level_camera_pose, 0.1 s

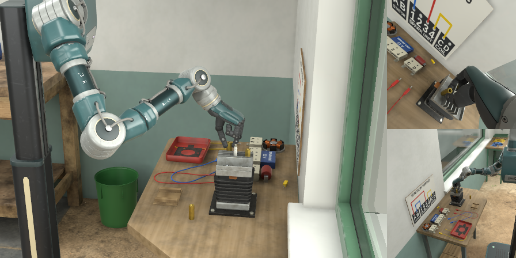R 107 647 1575, 0 100 1, 100 0 0, 1, tips 14 35 124, 17 58 126, 6 44 64, -10 40 58, -21 41 52. Base. Camera 829, 0 36 93, 100 0 0
R527662644500600501600500500001t500500500i500500500m500500500r500500500l500500500 B500500500

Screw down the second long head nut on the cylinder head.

R526661644500600500585500448000t504512496i501488496m500501499r499501500l500501499
